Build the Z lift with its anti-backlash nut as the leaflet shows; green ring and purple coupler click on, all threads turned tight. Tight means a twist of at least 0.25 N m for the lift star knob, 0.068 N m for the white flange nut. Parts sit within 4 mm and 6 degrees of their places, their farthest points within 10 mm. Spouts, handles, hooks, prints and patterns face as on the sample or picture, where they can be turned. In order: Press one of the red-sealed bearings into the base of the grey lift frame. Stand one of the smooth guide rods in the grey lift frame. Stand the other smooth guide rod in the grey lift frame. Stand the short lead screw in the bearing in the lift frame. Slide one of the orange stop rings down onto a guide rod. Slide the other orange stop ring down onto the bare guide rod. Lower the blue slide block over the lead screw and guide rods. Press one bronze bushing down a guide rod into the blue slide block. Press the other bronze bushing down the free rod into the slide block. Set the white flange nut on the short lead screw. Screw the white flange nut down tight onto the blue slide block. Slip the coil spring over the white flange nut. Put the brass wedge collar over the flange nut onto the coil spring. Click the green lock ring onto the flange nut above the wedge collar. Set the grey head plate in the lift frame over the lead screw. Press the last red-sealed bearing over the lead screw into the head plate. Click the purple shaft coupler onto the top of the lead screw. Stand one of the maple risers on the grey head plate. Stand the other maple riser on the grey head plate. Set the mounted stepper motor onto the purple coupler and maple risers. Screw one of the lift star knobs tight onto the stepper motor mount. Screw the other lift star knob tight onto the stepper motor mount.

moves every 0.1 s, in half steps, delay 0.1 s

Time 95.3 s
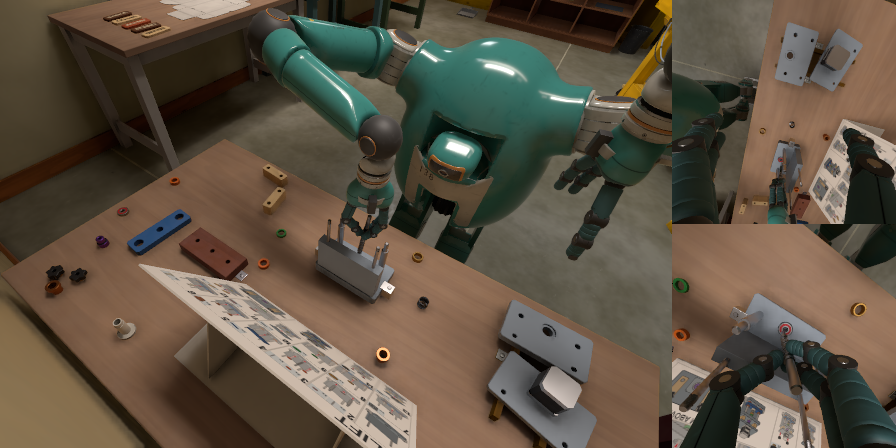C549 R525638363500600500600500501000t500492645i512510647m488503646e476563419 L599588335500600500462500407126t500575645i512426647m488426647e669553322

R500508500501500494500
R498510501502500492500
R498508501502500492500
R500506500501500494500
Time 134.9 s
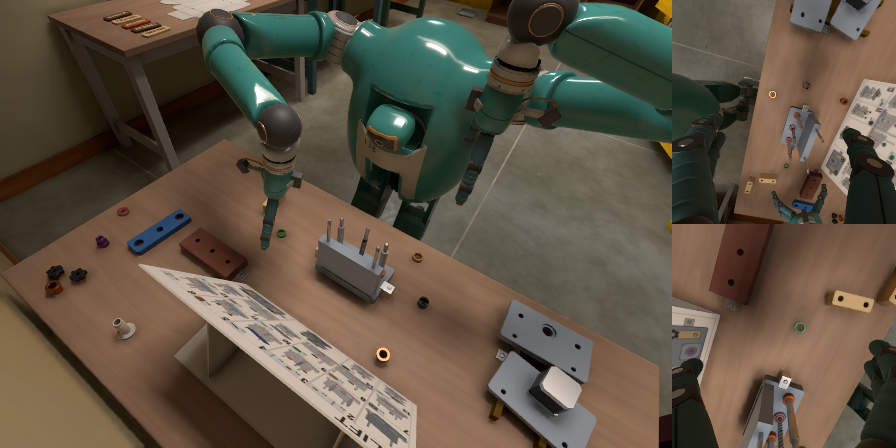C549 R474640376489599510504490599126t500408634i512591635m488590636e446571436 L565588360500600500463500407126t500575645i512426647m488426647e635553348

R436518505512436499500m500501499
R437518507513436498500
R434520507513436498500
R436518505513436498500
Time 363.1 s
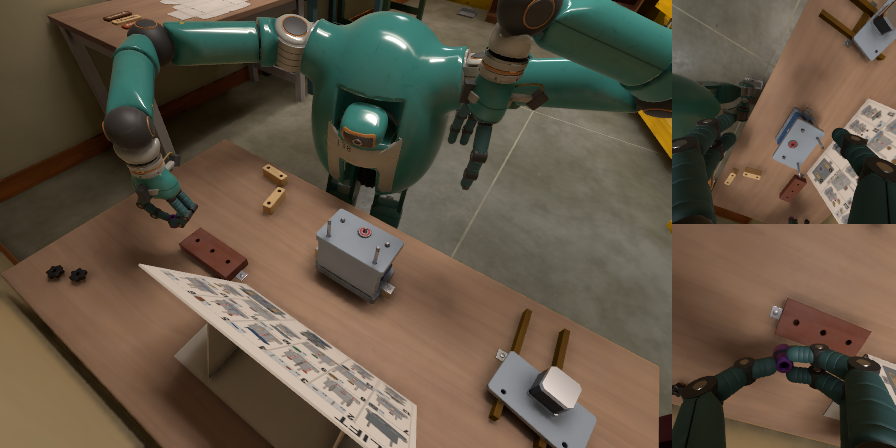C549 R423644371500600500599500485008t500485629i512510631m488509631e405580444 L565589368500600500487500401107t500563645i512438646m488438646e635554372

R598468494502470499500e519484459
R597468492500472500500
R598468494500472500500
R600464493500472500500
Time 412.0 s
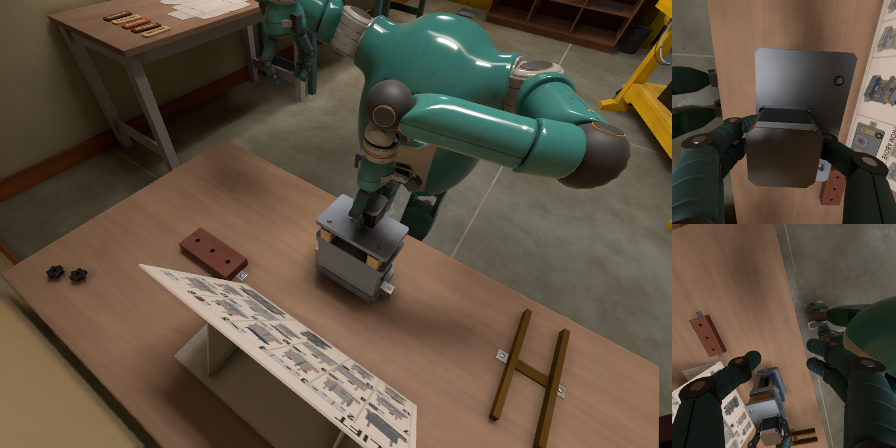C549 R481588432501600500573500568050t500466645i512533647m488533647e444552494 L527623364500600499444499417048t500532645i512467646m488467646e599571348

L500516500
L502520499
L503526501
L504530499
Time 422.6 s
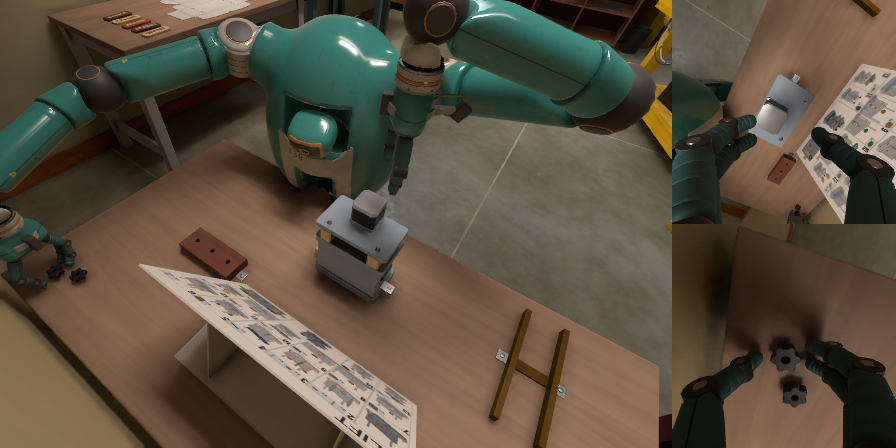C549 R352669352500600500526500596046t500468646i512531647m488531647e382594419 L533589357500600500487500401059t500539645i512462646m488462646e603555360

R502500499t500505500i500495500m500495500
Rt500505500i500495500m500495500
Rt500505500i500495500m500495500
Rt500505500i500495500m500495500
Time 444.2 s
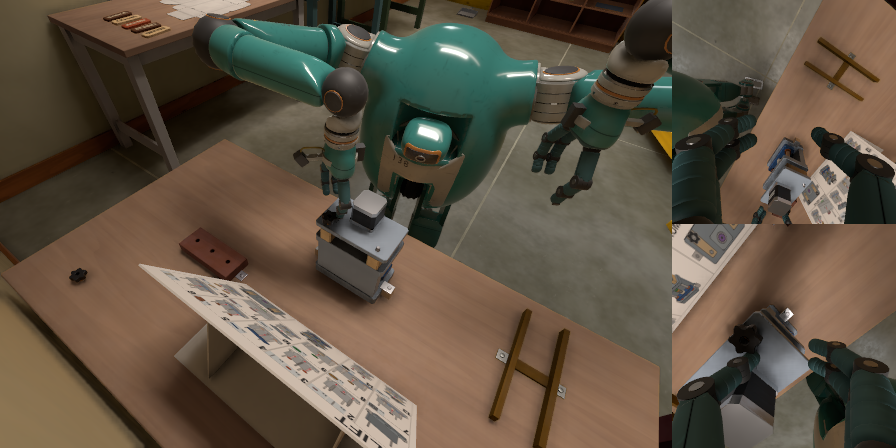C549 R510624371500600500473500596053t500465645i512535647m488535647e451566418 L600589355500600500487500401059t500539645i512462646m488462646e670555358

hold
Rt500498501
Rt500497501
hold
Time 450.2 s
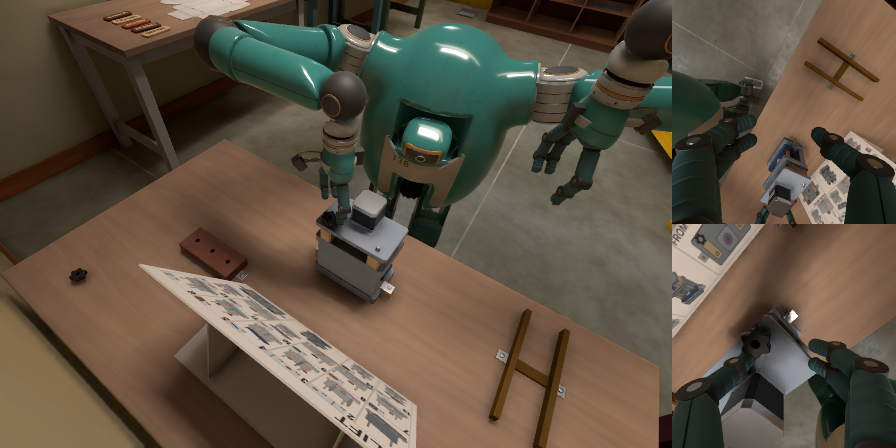C549 R509624368500600500473500596058t500460646i512535647m488535647e452567416 L600589355500600500487500401059t500539645i512462646m488462646e670555358

R491502488t500503500
R490500491t500503500
R488500492
R486500492t500503499
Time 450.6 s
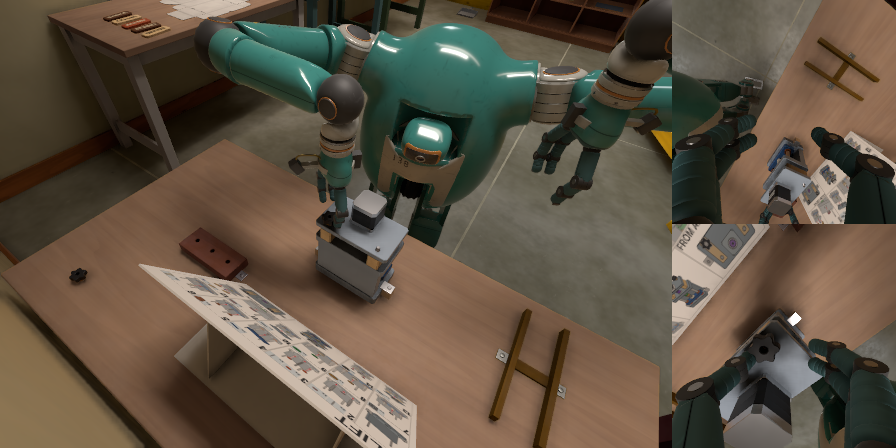C549 R508624366500600500473500596056t500461646i512535647m488535647e452567416 L600589355500600500487500401059t500539645i512462646m488462646e670555358

R487500494t500504499
R486500497
R486500497t500505499
R485500499
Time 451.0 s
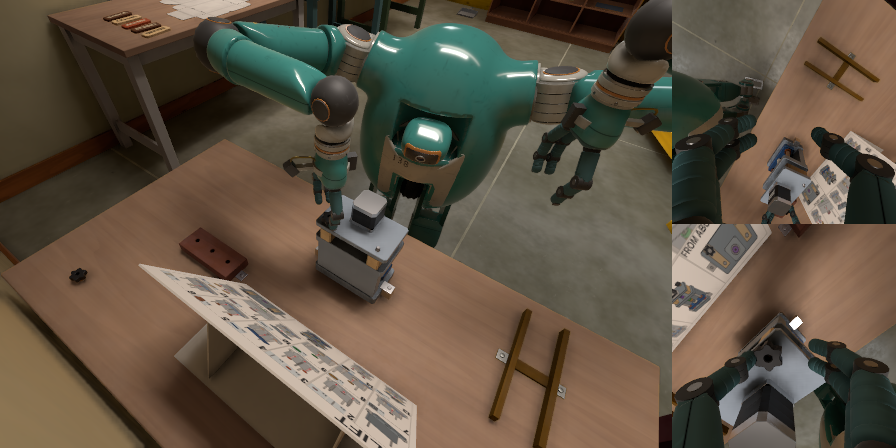C549 R505624364500600500473500596056t500462646i512535647m488535647e451567417 L600589355500600500487500401059t500539645i512462646m488462646e670555358

R485500501t500505499
R486500503t500505499
R487500505t500506499
R488500507
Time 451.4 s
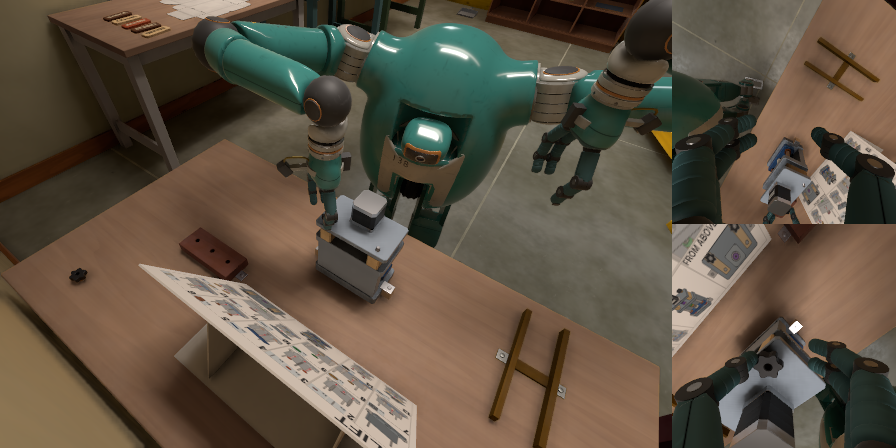C549 R503624364500600500473500596055t500463645i512535647m488535647e450568418 L600589355500600500487500401059t500539645i512462646m488462646e670555358

R488500509t500506500
R491500510
R495500508t500506500
hold
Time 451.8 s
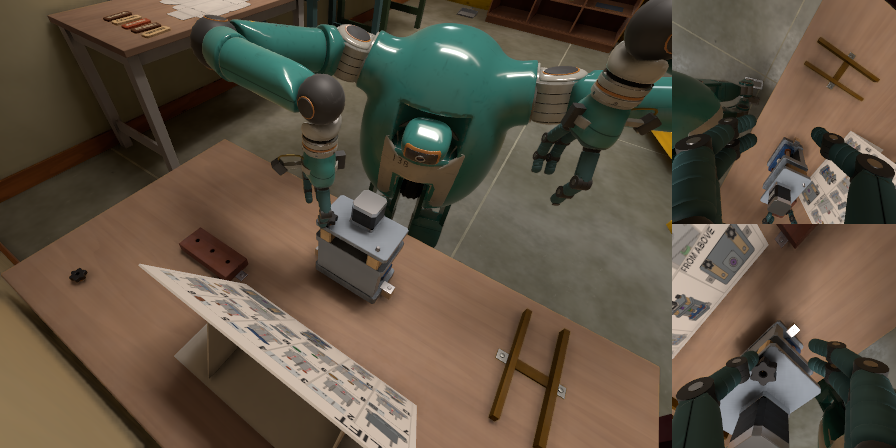C549 R500624365500600500474500596054t500464646i512535647m488535647e449568420 L600589355500600500487500401059t500539645i512462646m488462646e670555358

hold
hold
hold
R500500506
R498500511
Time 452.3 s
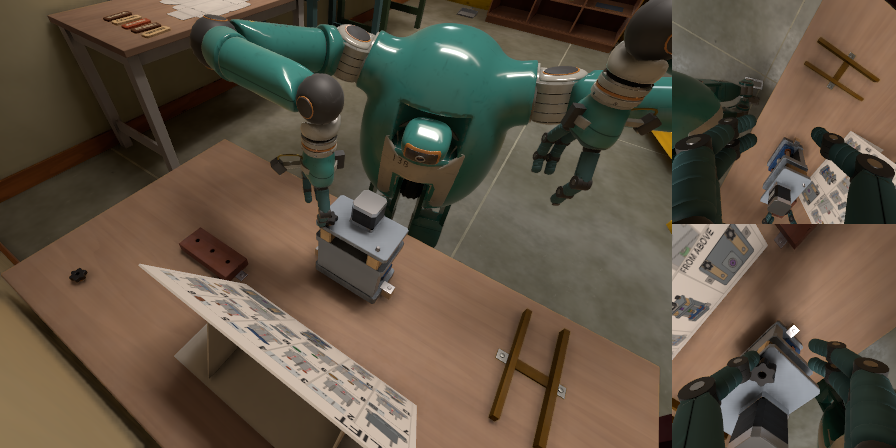C549 R500624365500600500474500596053t500464646i512535647m488535647e449568420 L600589355500600500487500401059t500539645i512462646m488462646e670555358

R495500515
R497500514
R499500513t500503499
R499500513
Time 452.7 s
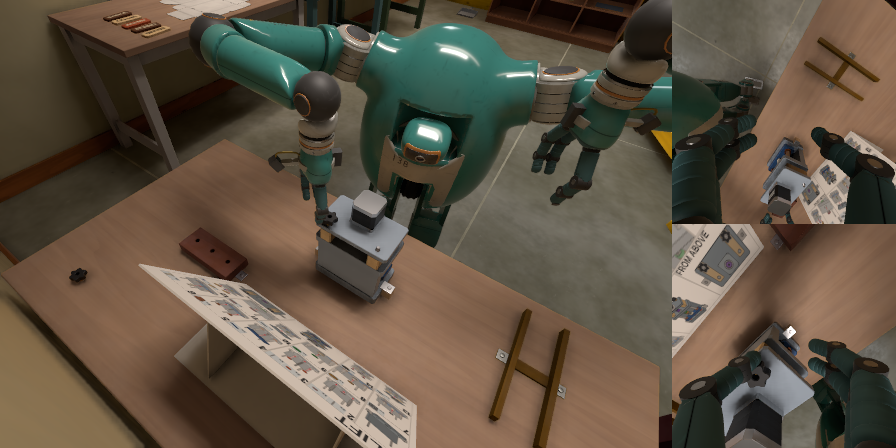C549 R499624368500600500474500597051t500466646i512535647m488535647e447567423 L600589355500600500487500401059t500539645i512462646m488462646e670555358

R500500513t500501499
R502500512
R502500512t500499500
R502500512t500498500
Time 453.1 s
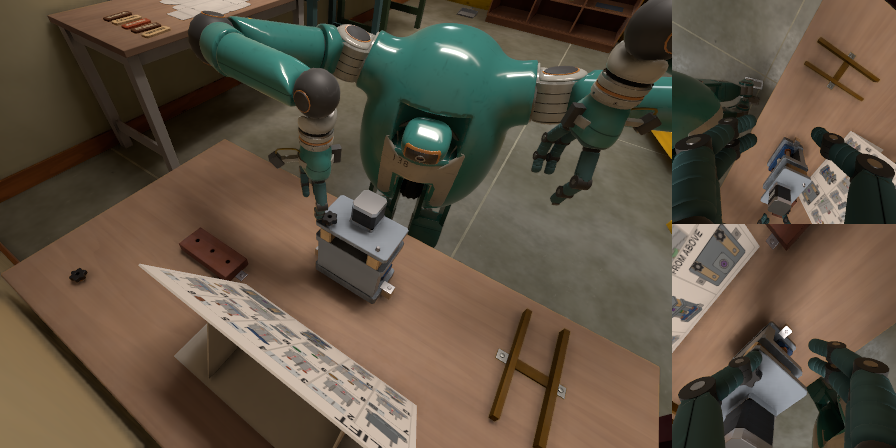C549 R499624370500600500474500596050t500467645i512535647m488535647e447567424 L600589355500600500487500401059t500539645i512462646m488462646e670555358

R504500511t500498501
R506500511t500498501
R508500510t500498501
R510502509t500498500
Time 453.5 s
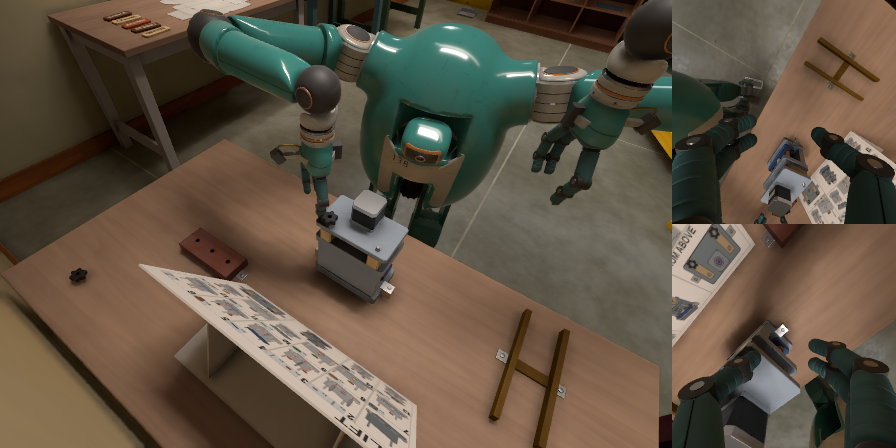C549 R500624373500600500474500596052t500466645i512535647m488535647e446567425 L600589355500600500487500401059t500539645i512462646m488462646e670555358

R511500507t500497500
R510500505
R512500504e505492496
R512500504
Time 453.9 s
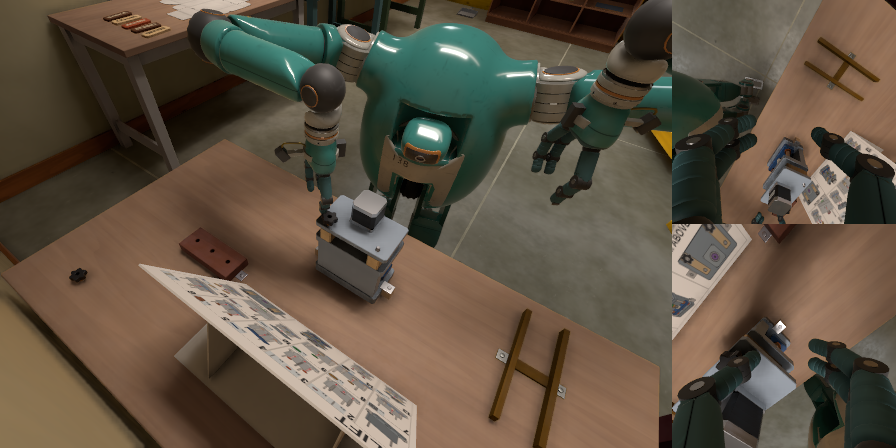C549 R502624374500600500474500596052t500465645i512535647m488535647e447566425 L600589355500600500487500401059t500539645i512462646m488462646e670555358

R511500502t500496501
R512500498
R512500498
R511500496
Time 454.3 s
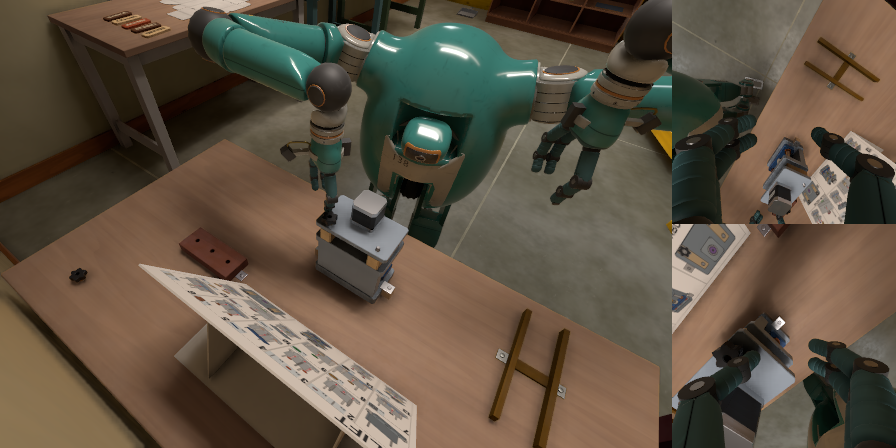C549 R504624375500600500473500596052t500465646i512535647m488535647e447566424 L600589355500600500487500401059t500539645i512462646m488462646e670555358

R512500493t500496500
R512500491t500495500
R509500490
R507500489
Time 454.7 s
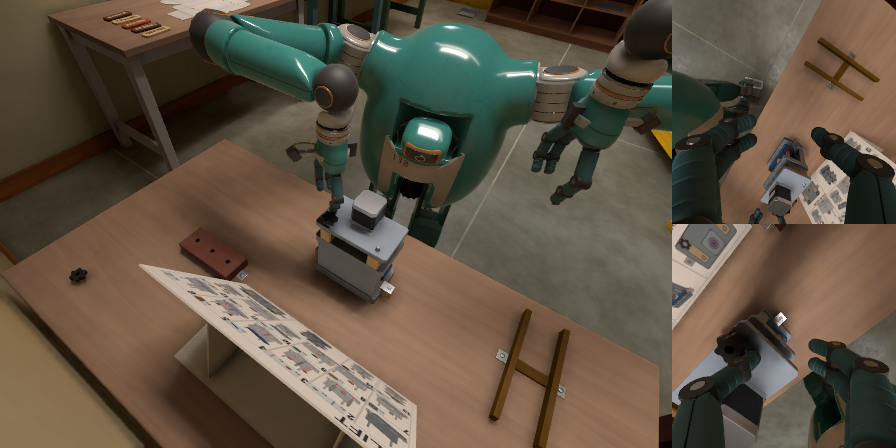C549 R507624375500600500473500596052t500465645i512535647m488535647e448566422 L600589355500600500487500401059t500539645i512462646m488462646e670555358

R506500487t500494500
R505500485
R503500486t500493501
R503500484t500492501
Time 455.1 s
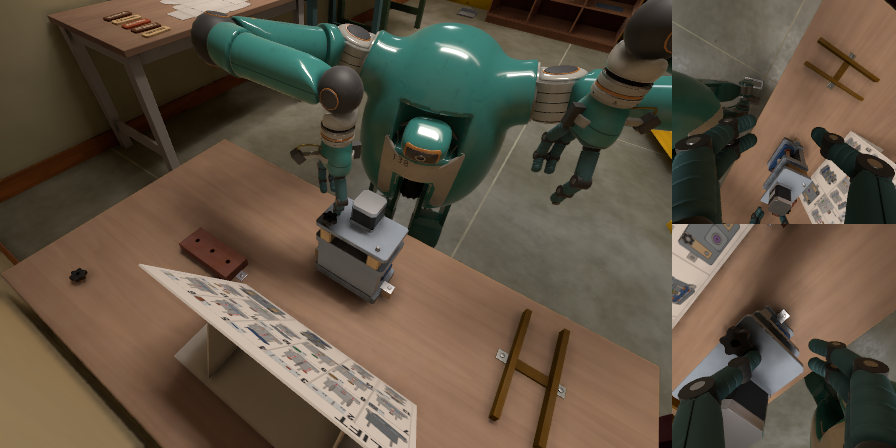C549 R509624373500600500473500596051t500466645i512535647m488535647e450566420 L600589355500600500487500401059t500539645i512462646m488462646e670555358

R500500483t500491501
R498500482
R496500482t500491501
R495500481
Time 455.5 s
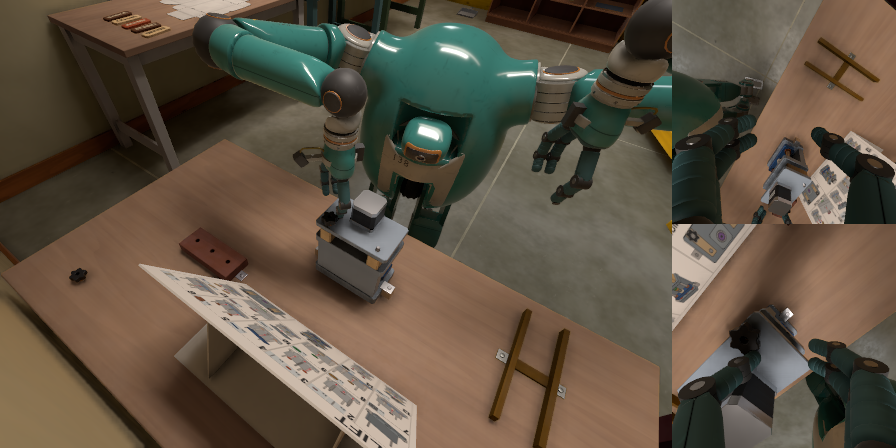C549 R510624371500600500472500596052t500466645i512535647m488535647e451566418 L600589355500600500487500401059t500539645i512462646m488462646e670555358

R493500481t500491501
R491500482t500491500
R499500498500500500500t500490500
R501502502500502500500
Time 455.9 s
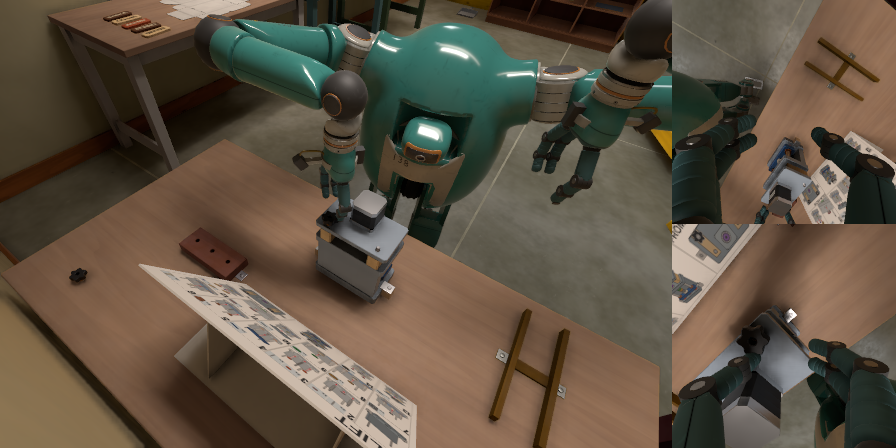C549 R510624369500600500472500596052t500465645i512535647m488535647e452567417 L600589356500600500487500401059t500539645i512462646m488462646e670555358

Rt500493500
Rt500498500
Rt500501500
Rt500503500
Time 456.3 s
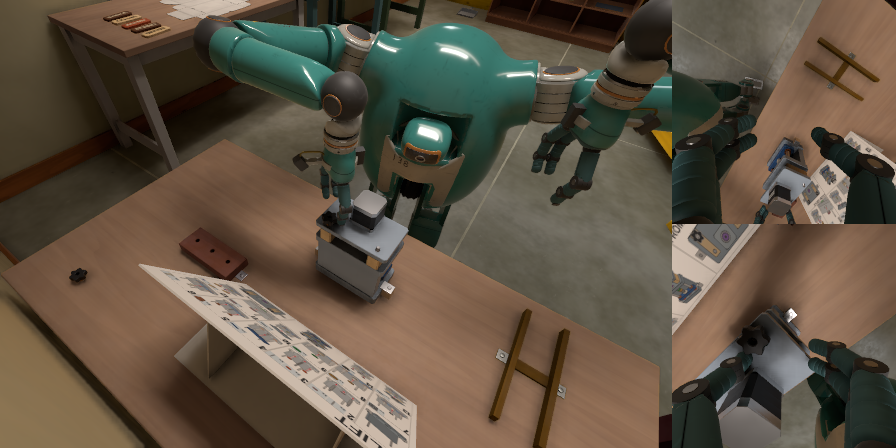C549 R510624369500600500473500596061t500456646i512535647m488535647e451567417 L600589355500600500487500401059t500539645i512462646m488462646e670555358

Rt500504500
Rt500505500
Rt500506500
R500500500t500506500
R508500499t500506500
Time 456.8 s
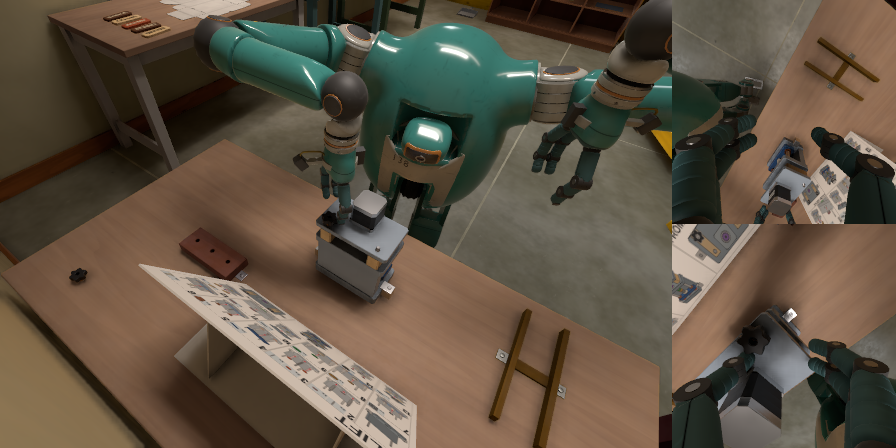C549 R510624369500600500473500596057t500461646i512535647m488535647e452567416 L600589355500600500487500401059t500539645i512462646m488462646e670555358

R516500498t500505500
R511500490
R499498479t500504500i500497500m500497500
R481498465t500506500i500495500m500495500
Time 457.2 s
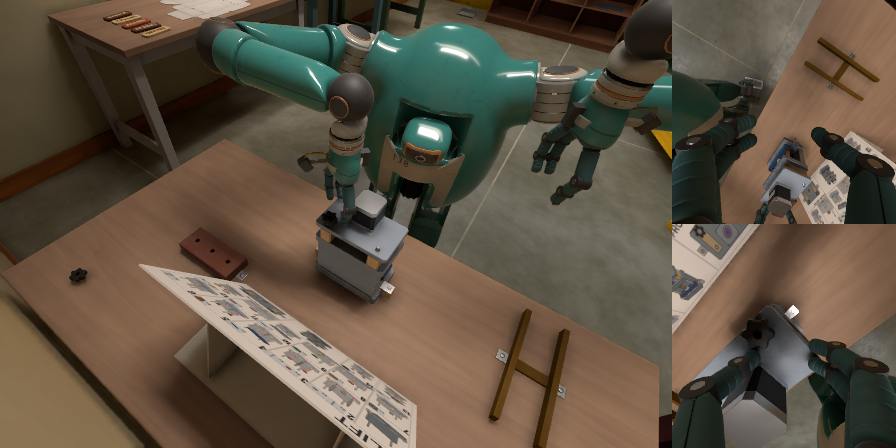C549 R512624368500600500473500596052t500465646i512535647m488535647e453567414 L600589355500600500487500401059t500539645i512462646m488462646e670555358

R468500454498496501500i500495500m500495500
R475502467498460501500i500495500m500495500
R490500489500416500500t500507498i500495499m500495499
R500500500500396500500t500501500i500498500m500498500
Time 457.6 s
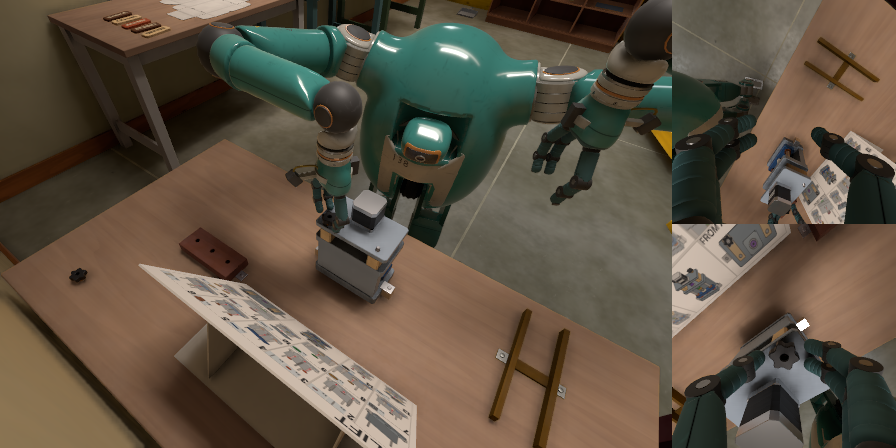C549 R507624360500600500444500583039t500472645i512528646m488528647e453569413 L600589355500600500487500401059t500539645i512462646m488462646e670555358

R503500501500398500500e500504500
R501500502500434500500
R500498500500474500500t500499500
hold
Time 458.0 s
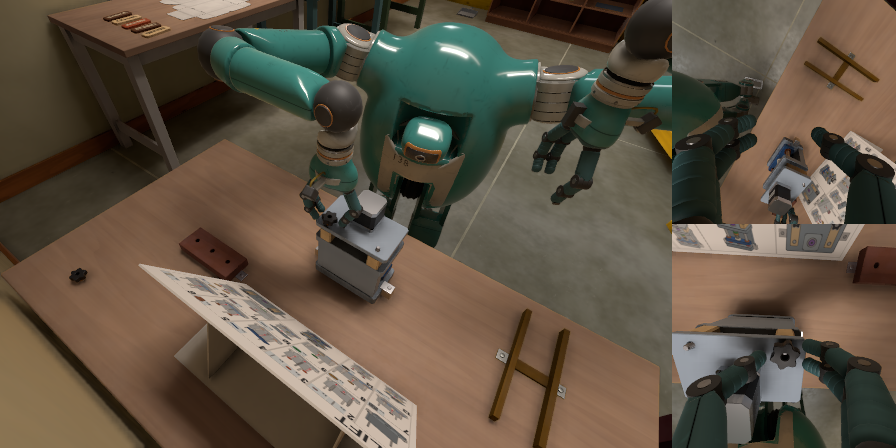C549 R507624361500600500411500546039t500472646i512528647m488528647e453570413 L600589355500600500487500401059t500539645i512462646m488462646e670555358

Rt500504500i500497500m500497500
R500500500t500505500i500495500m500495500
Rt500505500i500495500m500495500
Rt500505500i500495500m500495500
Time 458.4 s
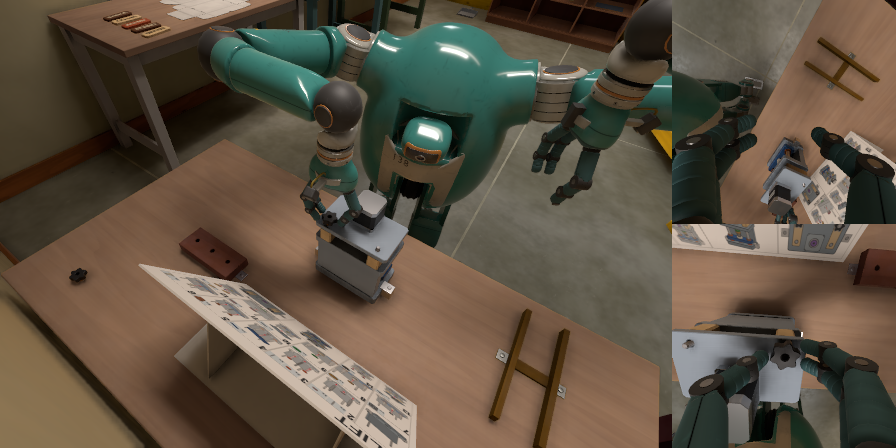C549 R507624361500600500411500546031t500476646i512524647m488524647e454570413 L600589355500600500487500401059t500539645i512462646m488462646e670555358

Rt500505500i500495500m500495500
Rt500501500i500495500m500495500
Ri500495500m500495500
Ri500500499m500498500
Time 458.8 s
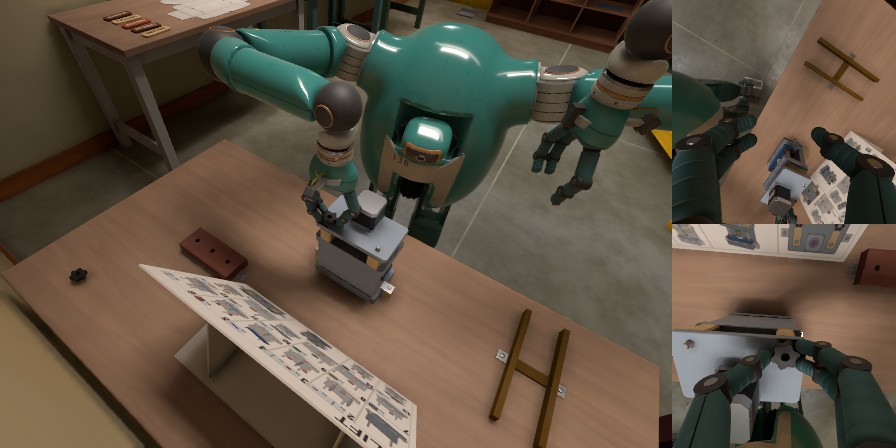C549 R507624361500600500411500546026t500477646i512520647m488520647e454570413 L600589355500600500487500401059t500539645i512462646m488462646e670555358

Rt500513495i500492497m500493497
Rt500525490i500484494m500485494
Rt500533483i500476490m500477490
hold
Rm500477490
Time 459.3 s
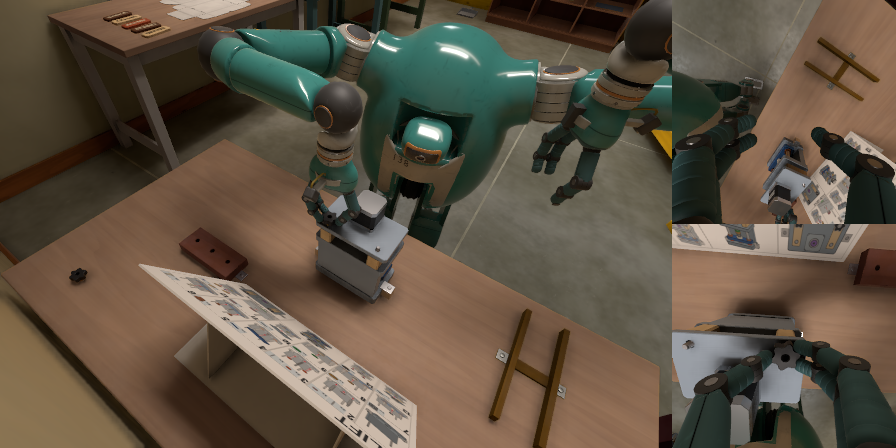C549 R507624360500600500411500546021t500480645i512518646m488518646e454570413 L600589355500600500487500401059t500539645i512462646m488462646e670555358

hold
Rt500530485
R499498503500502500500
R499498503500520500500
R498498501500542500500
R498498501498552501500
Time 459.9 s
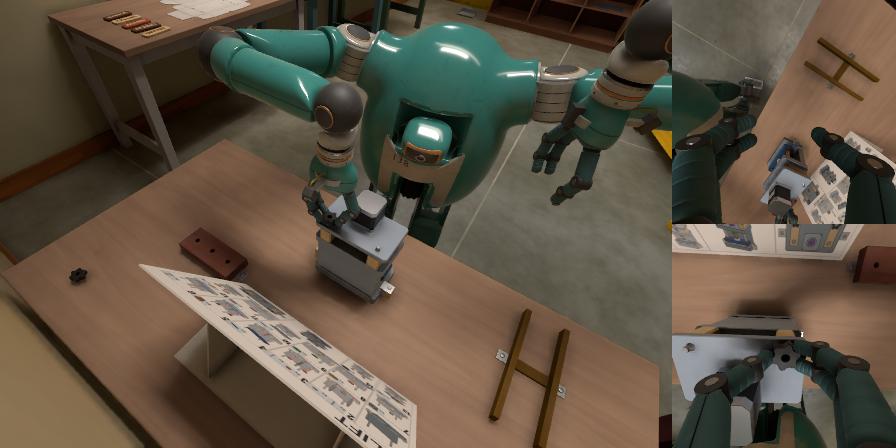C549 R507624360500600500414500552021t500480645i512518646m488518646e454570413 L600589355500600500487500401059t500539645i512462646m488462646e670555358

R501498502498554501500
R501498502500542500500
R501498502499528498500
R501498502499520498500
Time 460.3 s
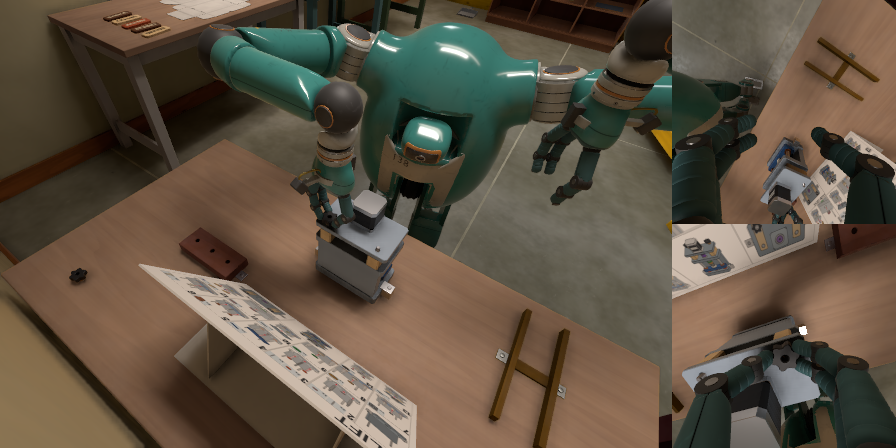C549 R507624360499600500437500578020t500480645i512517646m488518646e454569413 L600589355500600500487500401059t500539645i512462646m488462646e670555358

R501498502500520500500
R503498501500520500500i500480491m500476489
R503498501500520500500
R503498501500520500500
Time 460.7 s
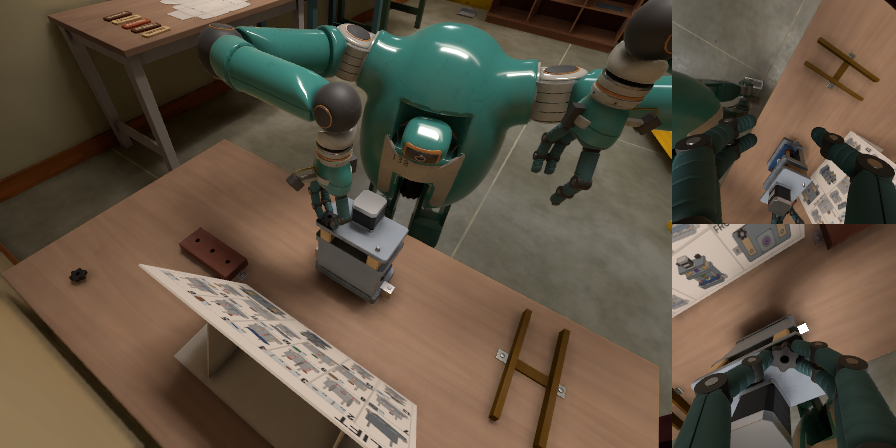C549 R507624360500600500449500586020t500481645i512516646m488519646e454569413 L600589355500600500487500401059t500539645i512462646m488462646e670555358

R503498501500520500500
R503498501500520500500
R503498501500520500500
R503498501499520498500
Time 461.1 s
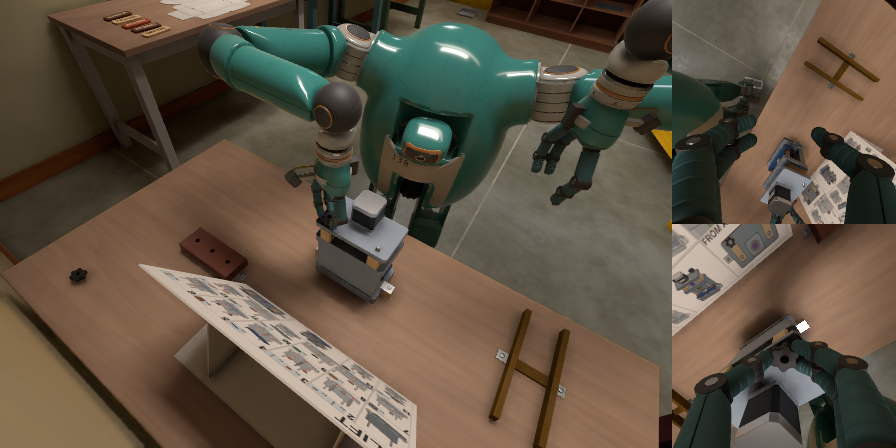C549 R507624360499600500461500592020t500481645i512516646m488519646e454568413 L600589355500600500487500401059t500539645i512462646m488462646e670555358

R503498501499522498500
R501500502501494502500
R501500502501484502500
hold
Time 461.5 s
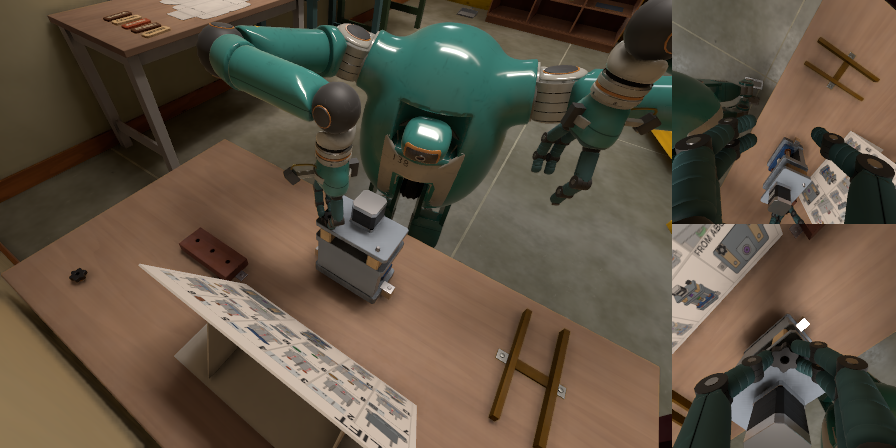C549 R507624360499600500464500593019t500481645i512516645m488519646e454568413 L600589355500600500487500401059t500539645i512462646m488462646e670555358

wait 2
Rt500516494i500490497m500487496
Rt500501500i500499500m500499500
Rt500499500i500501500m500501500
Rt500498500i500503500m500503500
R502500499t500497500i500504500m500504500
Rt500493500i500510500m500508500
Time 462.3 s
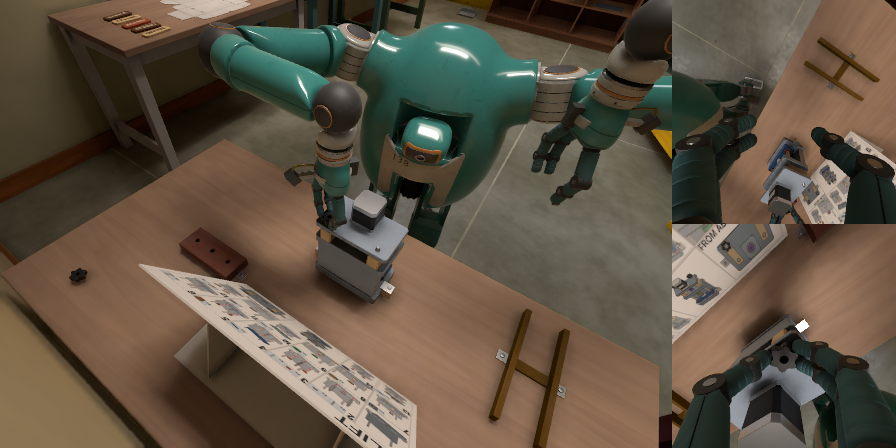C549 R506624360499600500464500593024t500478645i512518646m488520646e454568413 L600589355500600500487500401059t500539645i512462646m488462646e670555358

Rt500493500i500511500m500506500
Rt500496500i500508500
Ri500503500m500502500
hold
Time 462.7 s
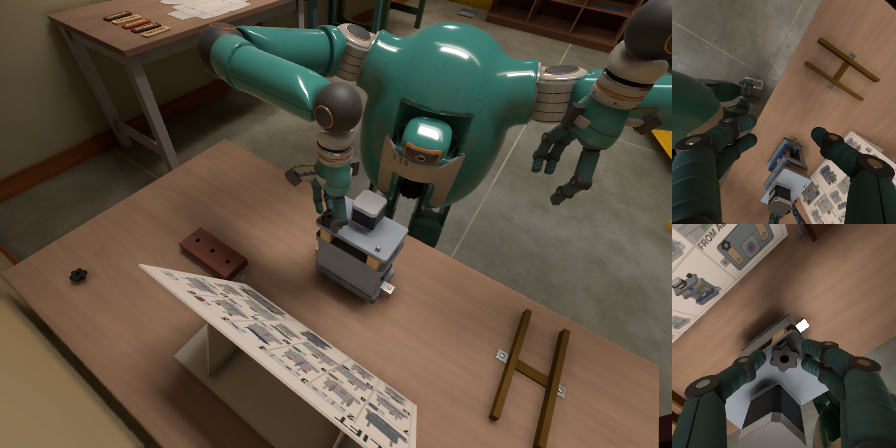C549 R507624360499600500464500593040t500471645i512529646m488528646e454568413 L600589355500600500487500401059t500539645i512462646m488462646e670555358

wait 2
R500476500
R498448501t500497500i500503500m500503500
R487432499500504500500
R471436496500506500500
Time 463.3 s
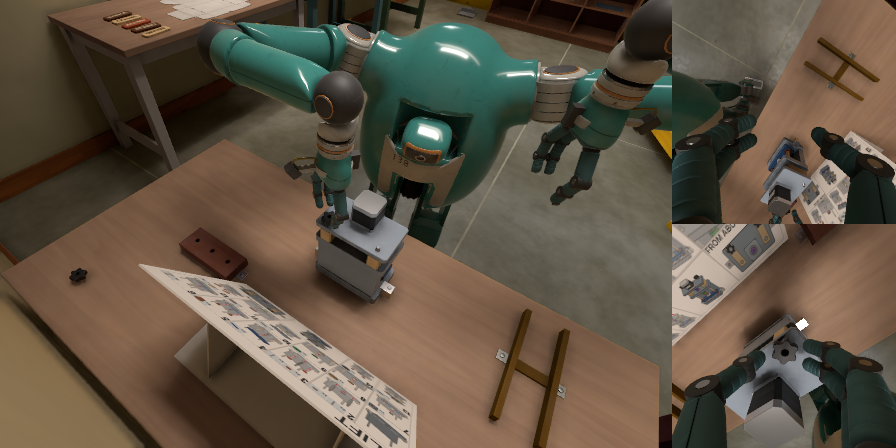C549 R506617360499600500464500593043t500470646i512530646m488529647e454564414 L600589355500600500487500401059t500539645i512462646m488462646e670555358

R446480492500508500500
R423532488500512500500
R413558485499514498500
R413560485499514498500
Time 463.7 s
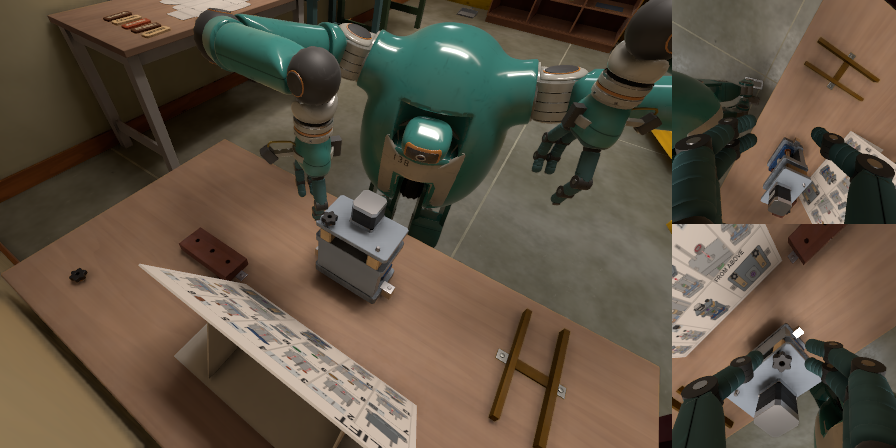C549 R495614358499600500470500596046t500468645i512531646m488531647e451565418 L600589355500600500487500401059t500539645i512462646m488462646e670555358

R417556484500512500500
R420556485500512500500
R436546487498510501500
R452534492498508501500
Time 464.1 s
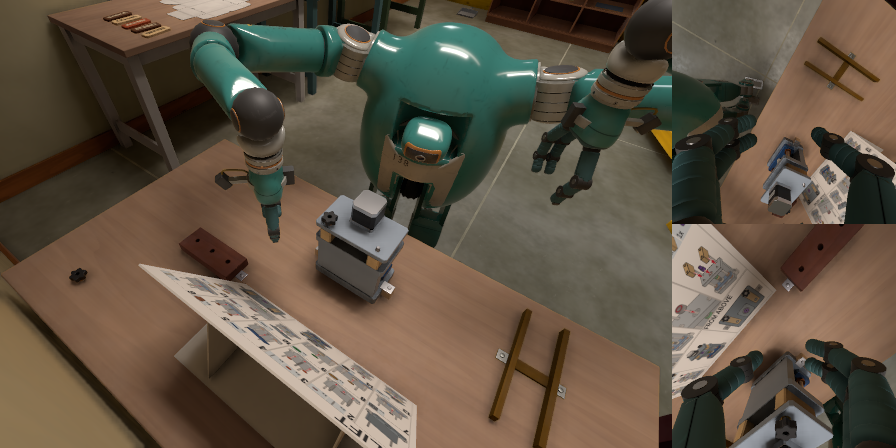C549 R475629355500600500481500598046t500468645i512531646m488531647e446573424 L600589355500600500487500401059t500539645i512462646m488462646e670555358

R475516496
R493504498
R500500500
hold
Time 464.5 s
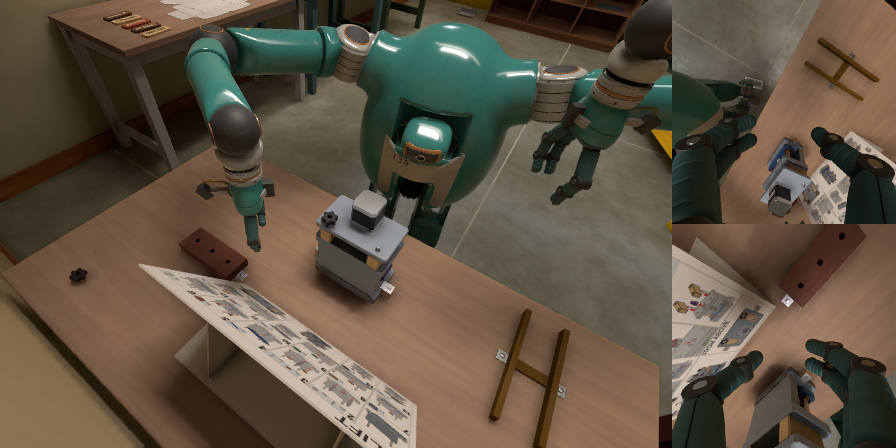C549 R470632354500600500483500599046t500468645i512531646m488531647e445574425 L600589355500600500487500401059t500539645i512462646m488462646e670555358

hold
B501498500
B502493500
B504488500
B505484500
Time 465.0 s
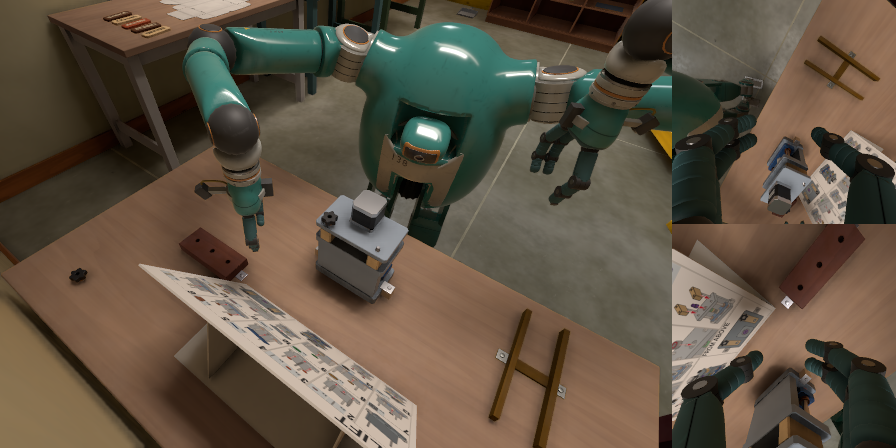C549 R468632354500600500483500599046t500468645i512531646m488531647e442574425 L598589355499600500487500401059t500539645i512462646m488462646e667555358

B506480500
B508476501
B509473501
B510470500
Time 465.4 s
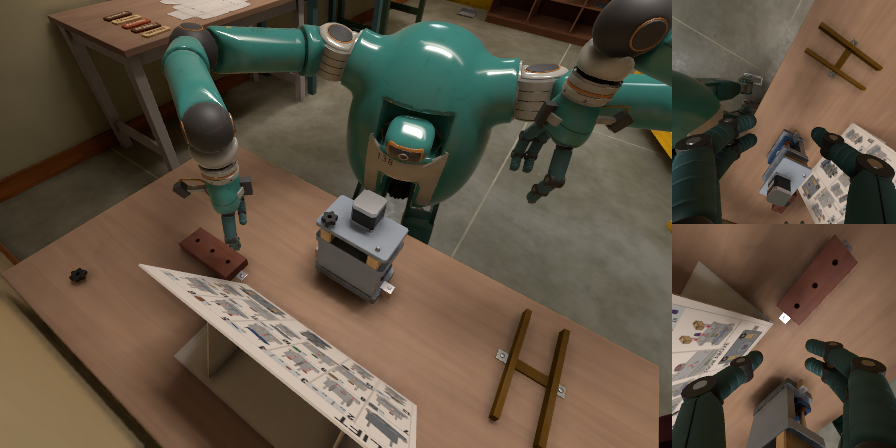C549 R457632355500600500483500599046t500468645i512531646m488531647e432574426 L587589356499600500488500401059t500539645i512462646m488462646e657555359

B511467500
B511465500
B512464501
B512463501
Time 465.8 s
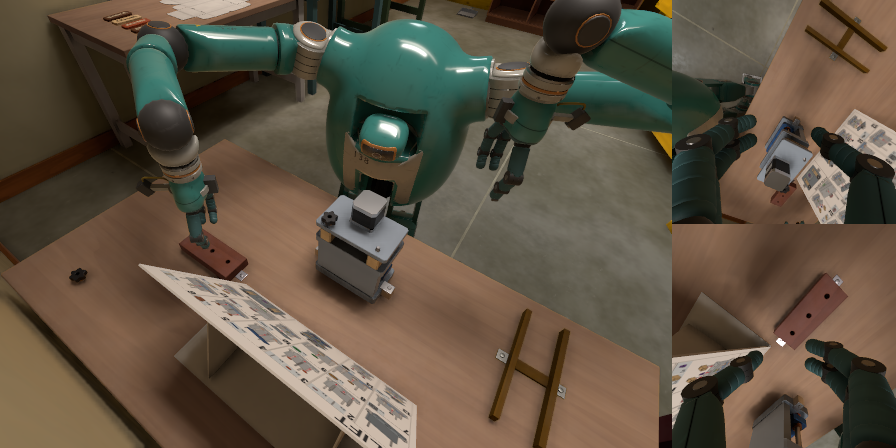C549 R441632355500600500483500599046t500468645i512531646m488531647e415574426 L571589356500600500488500401059t500539645i512462646m488462646e641555359

B512464500
B512464500
B512465501
B511467501
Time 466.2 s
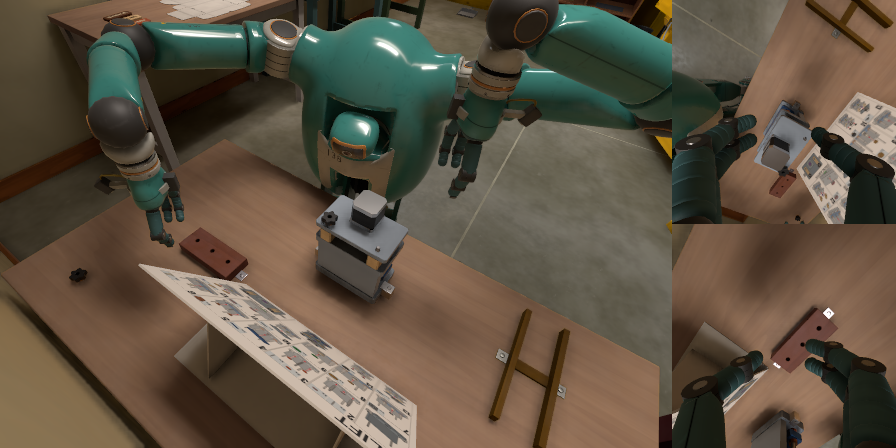C549 R426632355500600500483500599046t500468645i512531646m488531647e403574426 L556589357500600500488500401059t500539645i512462646m488462646e628555360

B510469500
B509471500
B508474500
B507478500
